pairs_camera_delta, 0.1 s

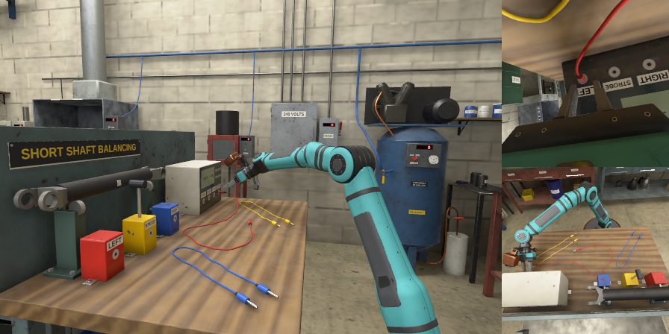R -121 100 1489, -81 54 24, -22 10 -97, 29. Base. Camera 351, 2 -99 -11

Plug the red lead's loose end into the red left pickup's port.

position x=+27 y=-12 z=-39 rotation rx=-0.7 ry=+8.0 rz=+0.7 | base forward=+0 left=+0 turn_left=+0.0
